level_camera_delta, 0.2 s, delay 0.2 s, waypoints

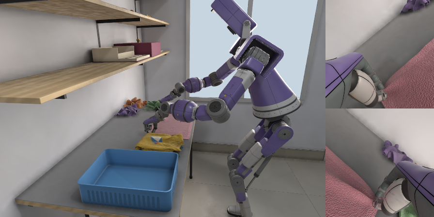R -6 547 1560, -11 99 0, -99 -11 5, 0, tips 16 40 123, 18 57 125, 7 45 63, -10 43 56. L -94 547 1157, -10 99 4, 93 11 -35, 0, tips 16 -39 123, 16 -55 125, 7 -45 63, -10 -43 56. Base. Camera 569, -1 32 95, 100 3 0

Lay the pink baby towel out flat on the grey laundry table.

R500500500t499496500i499501499m500499507r500497506 L500500500500500501505t499507501i499493501m499501507r500503510 B500500500
